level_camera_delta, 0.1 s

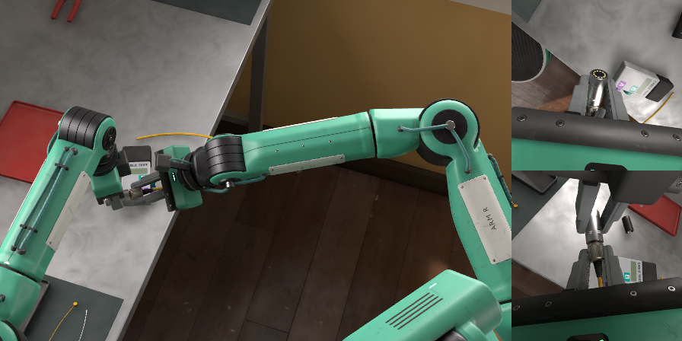R -167 1212 788, -77 64 8, -26 -42 87, 19. L -213 1208 775, 10 99 4, -30 -1 95, 22. Camera 1345, 3 82 57, 100 -4 0

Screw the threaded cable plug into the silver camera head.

R500500501469500490490 L501501500500500500478
